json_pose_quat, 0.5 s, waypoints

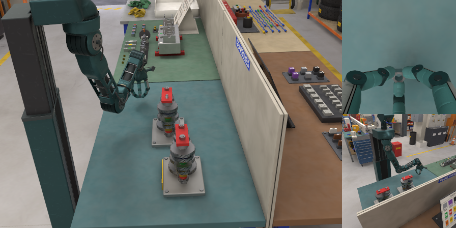R 282 379 49, 0 1 -100, -3 -100 -1, 14, tips 0 -15 152, 13 7 152, -13 8 152. Base. Camera 201 -1336 914, 12 86 -50, 99 -16 -4
{"arm": {"position": [0.282, 0.379, 0.049], "rotation": [0.003, -1.000, 0.017, -0.001], "gripper": 0.014, "thumb": [0.000, -0.015, 0.152], "index": [0.013, 0.007, 0.152], "middle": [-0.013, 0.008, 0.152]}, "base": [0.000, 0.000, 0.000]}

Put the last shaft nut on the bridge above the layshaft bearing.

{"arm": {"position": [0.300, 0.297, 0.058], "rotation": [-0.002, -0.991, 0.137, -0.001], "gripper": 0.000, "thumb": [0.000, -0.003, 0.146], "index": [-0.003, -0.002, 0.143], "middle": [0.002, -0.001, 0.143]}}
